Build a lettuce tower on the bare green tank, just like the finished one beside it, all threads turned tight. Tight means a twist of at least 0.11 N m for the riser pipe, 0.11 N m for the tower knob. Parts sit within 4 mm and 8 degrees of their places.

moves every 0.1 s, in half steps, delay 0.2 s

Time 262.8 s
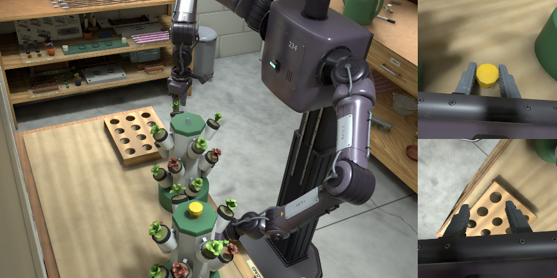C539 R492734583500600500466500406056e496634650 L506780475415550516518500598033e600682443

hold
hold
hold
L510470508499500496500
L521446519498502490500
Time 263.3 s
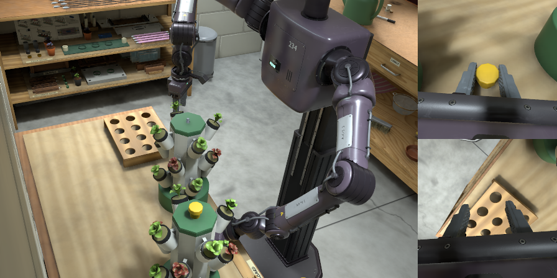C539 R492734583500600500466500406056e496634650 L505779475415550516518500598032e600682443

L539456538495506479500e534454479
L555480554493510469500e528464485
L560484558491514467500e518462487
L555476554491516467500e512462489
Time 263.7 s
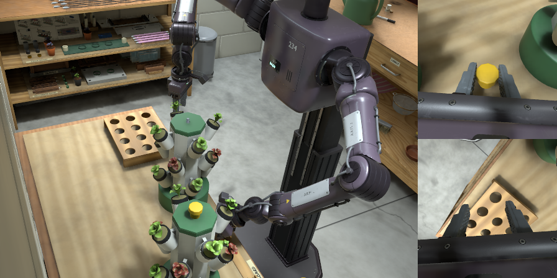C539 R492734583500600500466500406056e496634650 L513771483424563517522500598032e607672439

L544456542492522471500e510456490
L531434527492528479500
L518416512495532486500
L506404498498536490500
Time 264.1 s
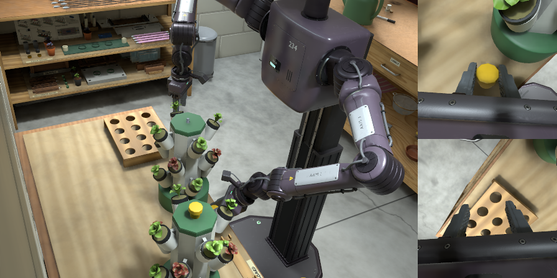C539 R492734583500600500466500406056e496634650 L523762492442578523537501593032e611662437

L495398486498538494500
L489396481500536497500
L485394479502536499500
L485394479500536500500
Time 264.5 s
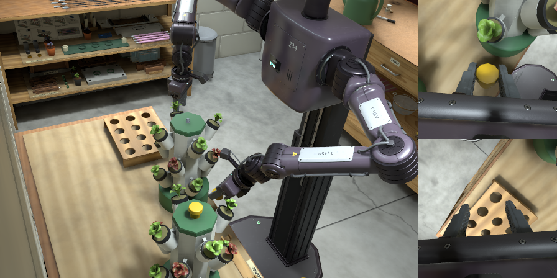C539 R492734583500600500466500406056e496634650 L523740490453581536561500579032e617653436

L487394478500536500500e487460499
L486394480502536499500
L485392482502536499500
L482392485503534500500
